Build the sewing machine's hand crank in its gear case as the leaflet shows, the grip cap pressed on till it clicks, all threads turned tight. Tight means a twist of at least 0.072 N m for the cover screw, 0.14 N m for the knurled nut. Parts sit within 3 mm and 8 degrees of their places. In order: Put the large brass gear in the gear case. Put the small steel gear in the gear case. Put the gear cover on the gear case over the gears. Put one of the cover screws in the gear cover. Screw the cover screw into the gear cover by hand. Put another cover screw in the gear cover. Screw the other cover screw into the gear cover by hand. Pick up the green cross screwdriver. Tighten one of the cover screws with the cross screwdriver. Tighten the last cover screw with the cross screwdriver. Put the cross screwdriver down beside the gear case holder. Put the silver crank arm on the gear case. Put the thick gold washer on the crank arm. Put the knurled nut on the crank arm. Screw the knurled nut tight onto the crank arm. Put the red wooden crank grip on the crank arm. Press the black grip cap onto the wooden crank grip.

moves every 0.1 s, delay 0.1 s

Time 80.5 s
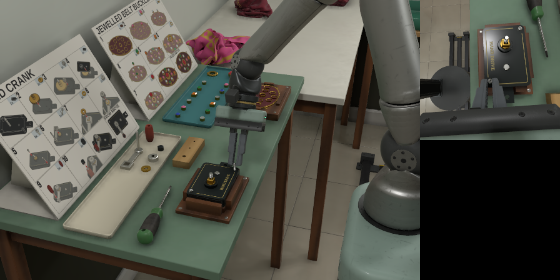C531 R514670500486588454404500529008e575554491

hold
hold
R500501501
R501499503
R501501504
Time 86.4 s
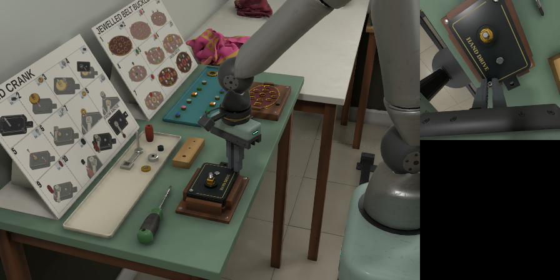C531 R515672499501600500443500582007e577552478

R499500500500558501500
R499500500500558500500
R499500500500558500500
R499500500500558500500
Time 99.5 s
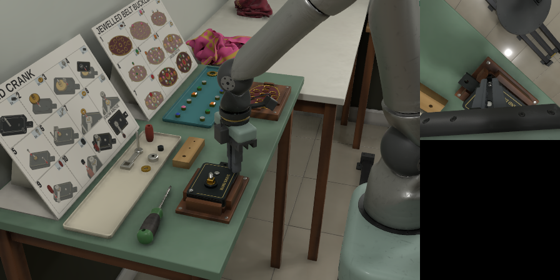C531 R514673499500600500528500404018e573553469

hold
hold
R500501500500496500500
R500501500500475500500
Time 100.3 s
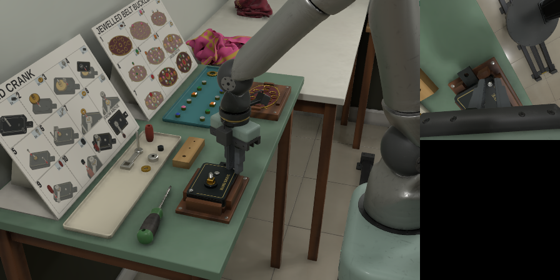C531 R514673499500600500585500448016e574552472

R500500500499442500500
R500500500499442500500
R500500500500442500500
R500500500500442500500
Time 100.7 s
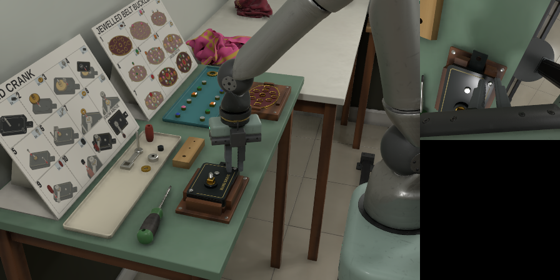C531 R514673499500600500594500534016e575552475

R500500500500442500500
R500500500500442500500
R500500500500443500500
R500500500500443500500
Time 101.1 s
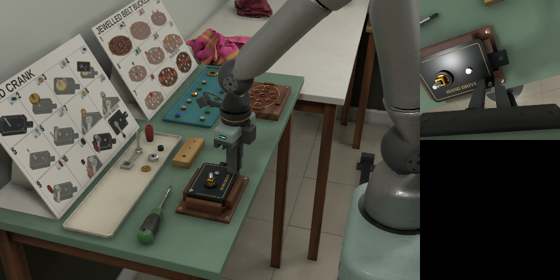C531 R514673499500600500532500595016e576552477

R500500500500442500500
R500500500500442500500
R500500501500442500500
R500500500500442500500
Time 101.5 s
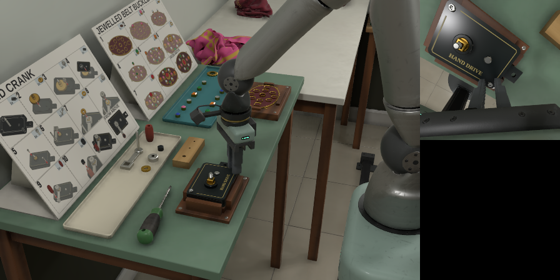C531 R514673499500600500445500584016e576552479

R500500500500443500500e500501500
R500500500500442500500
R500500500500442500500
R500500501500442500500
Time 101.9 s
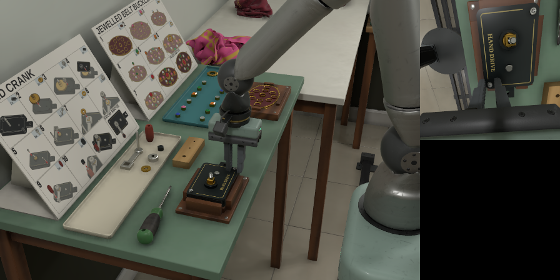C531 R514673499500600500400500510016e577552480

R500500500500442500500
R500500500500442500500
R500500500500446500484
R500500500500467500500
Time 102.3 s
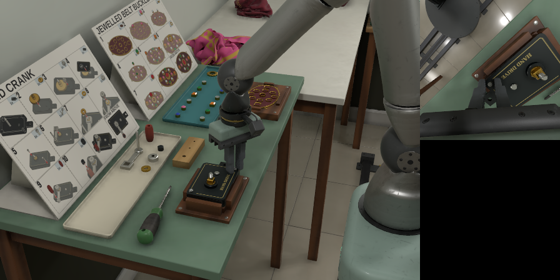C531 R514673499500600500429500430008e577552482

hold
R500500500500499500500
hold
hold
R500500500500525500500
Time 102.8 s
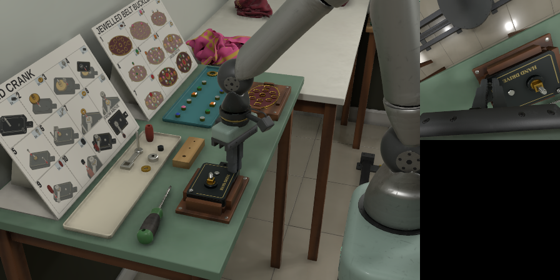C531 R514673499500600500436500423008e577552482

R500500500500550500500
R500500500500558500500
R500500500500558500500
R500500500500558500500
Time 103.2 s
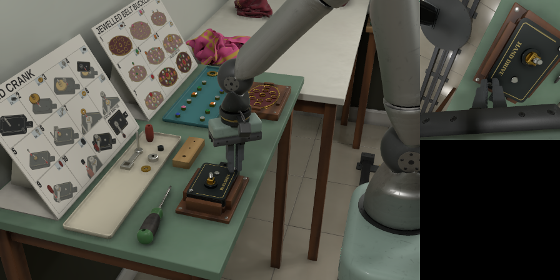C531 R514673499500600500400500496008e577552481

R500500500500558500500
R500500500501558500500
R500500500500558500500
R500500500500558500500
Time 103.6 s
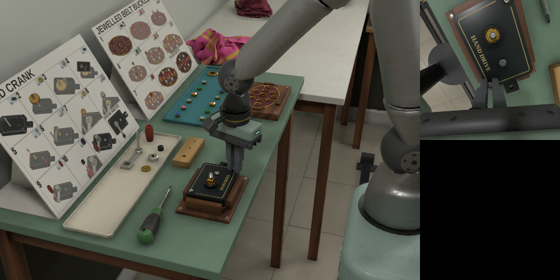C531 R514673499500600500434500575008e577552479

R500500500500558500500
R500500500500558500500
R500500500500558500500
R500500500500558500500
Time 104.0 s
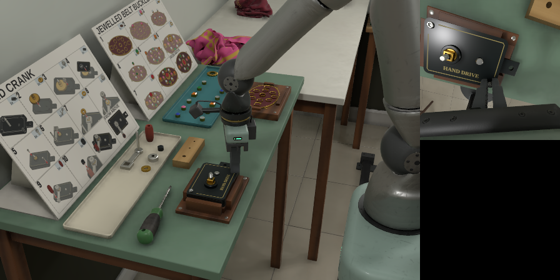C531 R514673499500600500518500598008e576552477

R500500500500557500500
R500500500500558500500e496501492
R500500500500558500500
R500500500500558500500
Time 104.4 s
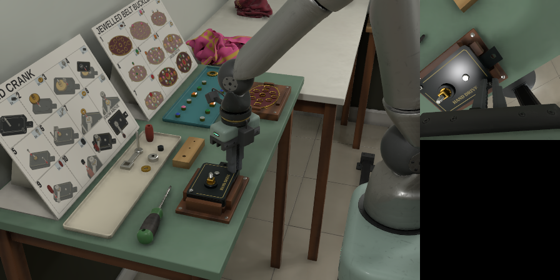C531 R514673499500600500588500547008e575552474

R500501500500558500500
R500501500500558500500
R500501500500558500500
R500501500500558500500
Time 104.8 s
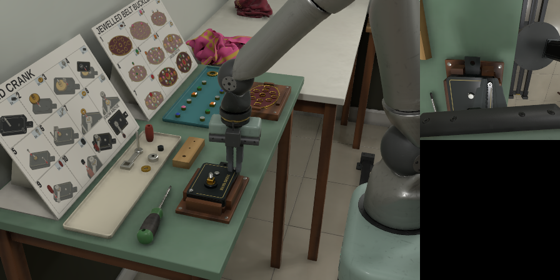C531 R514673499500600500592500460008e574552472

R500501500500558500500
R500501500500557500500
R500501500500554500510
R500501500500533500508
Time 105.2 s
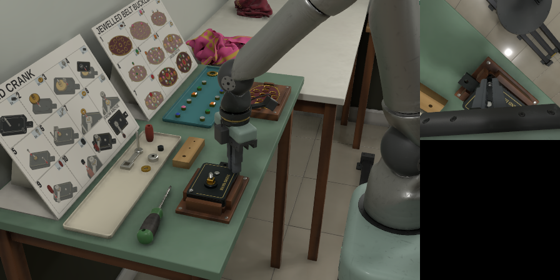C531 R514673499500600500529500404016e573553469

R500501500500511500500
hold
R500501500500496500500
R500501500500475499500
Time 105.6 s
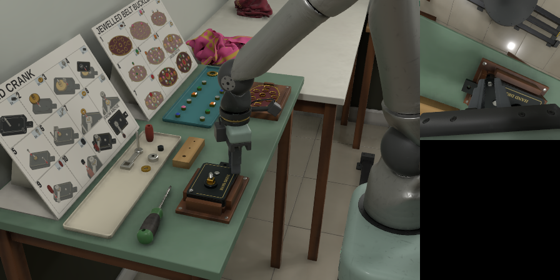C531 R514673499500600500521500402016e573553469

R500501500500452499500
R500501500500444500500
R500501499499442500500
R500501499499442500500
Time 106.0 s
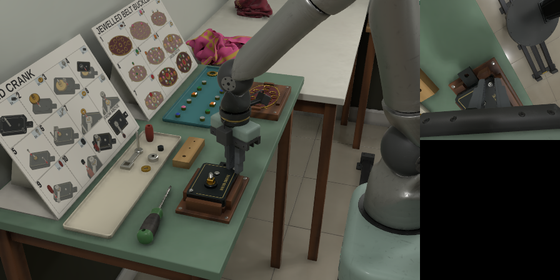C531 R514673499501600500585500447016e574552472

R500501500500443500500
R500501499500442500500
R500501499499442500500
R500501500499443500500
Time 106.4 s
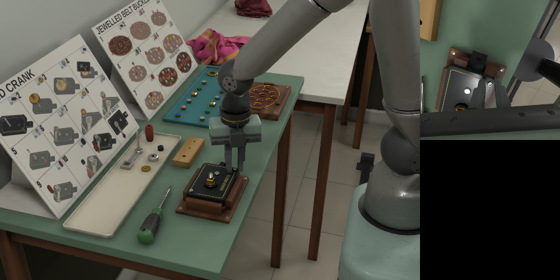C531 R514673499500600500595500533016e575552475

R500501500500443500500
R500501500500443500500
R500501500500443500500
R499501500500443500500
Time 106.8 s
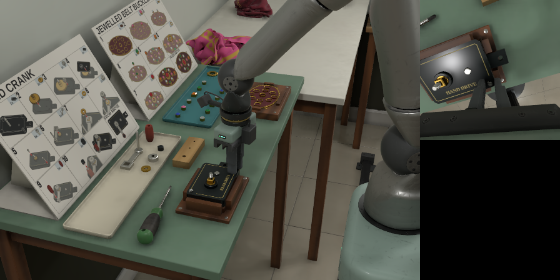C531 R515673499500600500534500594016e576552477

R499501500500442500500
R500501500500442500500
R500501500500447500484
R499501500500468500500
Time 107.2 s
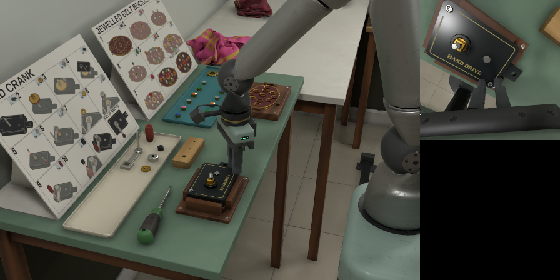C531 R514673499500600500451500587010e576552479

R500501501500489500500
hold
R500501500500505500500
R500501500500526500500
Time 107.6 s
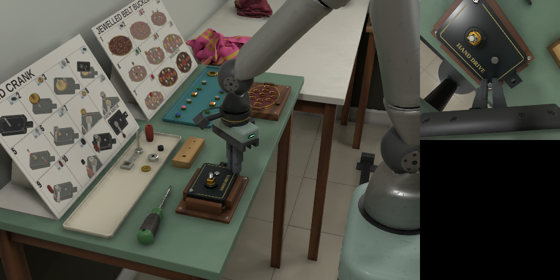C531 R514673499500600500444500583008e576552479

R500501500500547500500e497501493
R500501500500556500500
R500501500500559500500
R500501500500559500500
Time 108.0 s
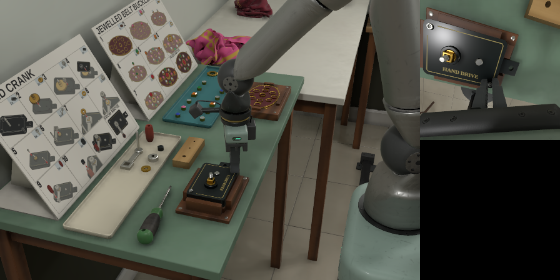C531 R514673499500600500520500598008e576552477

R500501500500558500500
R500501500500558500500
R500501500500558500500
R500501500500558500500
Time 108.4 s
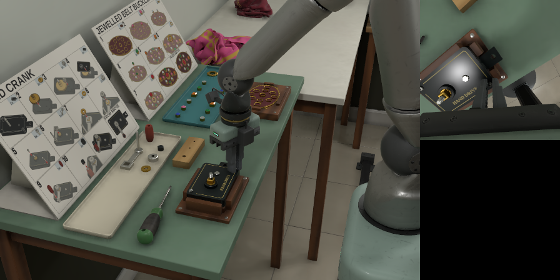C531 R514673499500600500589500546008e575552475

R500501500500558500500
R500501500500558500500
R500501500500557500500
R499501500500557500500
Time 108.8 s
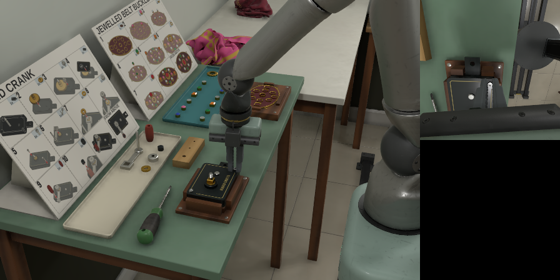C531 R514673499500600500591500460008e575552472

R499502500500557500500
R499502500500557500500e495502489
R499502500500554500500
R499502500500533500500
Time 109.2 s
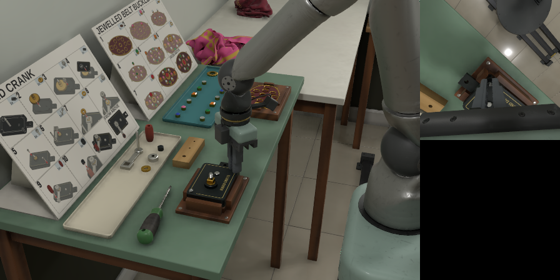C531 R515673499500600500528500404008e573553469

R499502500500511500500
hold
hold
R499502500500499500510
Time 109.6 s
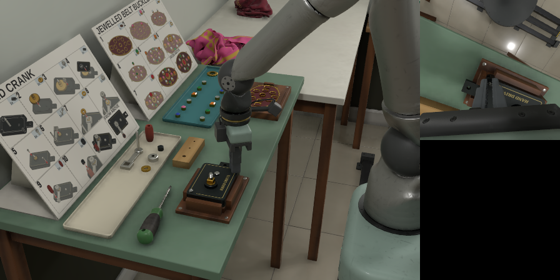C531 R515673499500600500518500402008e573553468

hold
hold
hold
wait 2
R500487500
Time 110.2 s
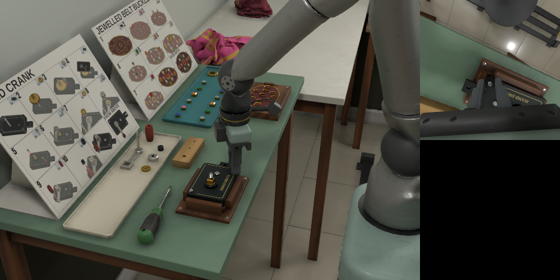C531 R514673499500600500519500402018e573553468

R499473499500497500500
R497469497500492502500
R493473494499485504503
R488481489497473506500
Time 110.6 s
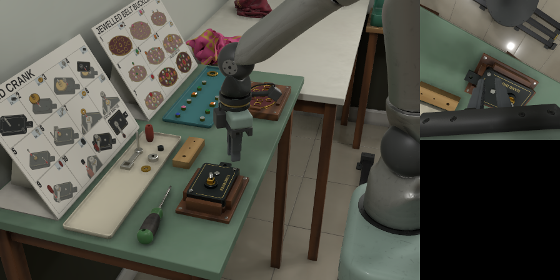C531 R513661497497600499531500405021e584550472

R483491485494462509503
R481499481492455509500
R481503479491452509503
R481504478488451507500
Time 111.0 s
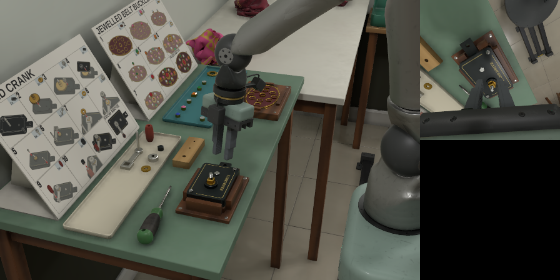C531 R505659489489598483583499444027e581551472

R483504478487449505503
R484504478486449503500
R485504478485449500503
R486504479486449497500
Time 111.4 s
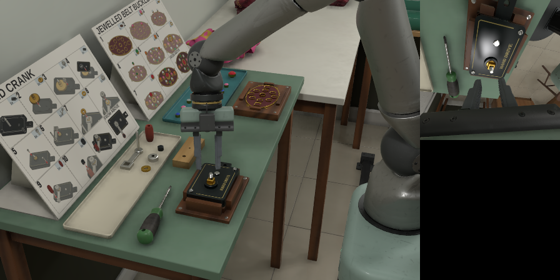C531 R498661479509591460598499520033e561557472

R488504481487449495503
R488504483488449492500
R488504485490450489503
R488504487493450488500
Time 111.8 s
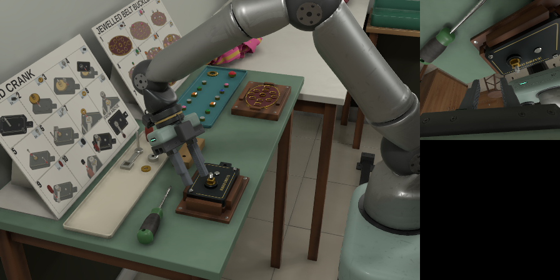C531 R492662472550580468555499584039e540572472

R486503489495449487503
R484503489498449486500
R483503490501449486503
R481502491504449487500
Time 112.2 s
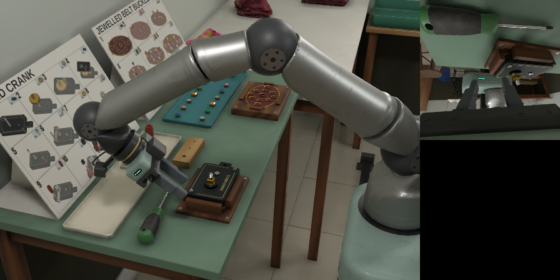C531 R485664467574566516479500598045e525589462

R478502492506449488503
R476502491509448489500
R474503490511449491500
R476505490510456494500
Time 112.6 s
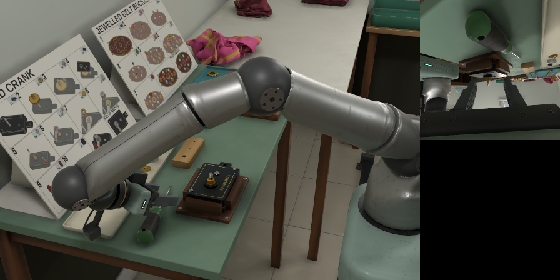C531 R475665463548549573417501555048e524597445

R479509492508464497500
R487513495506477499500
R495515497503491500503
R498511500
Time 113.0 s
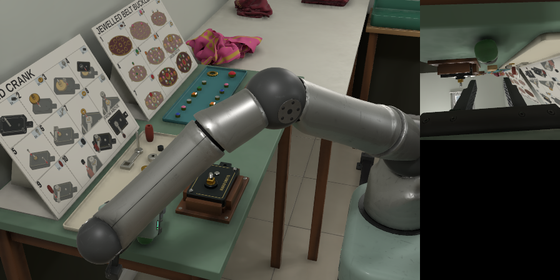C531 R469670461521540589403501523051e527598438

R499503500500499501500
hold
R500500500
hold
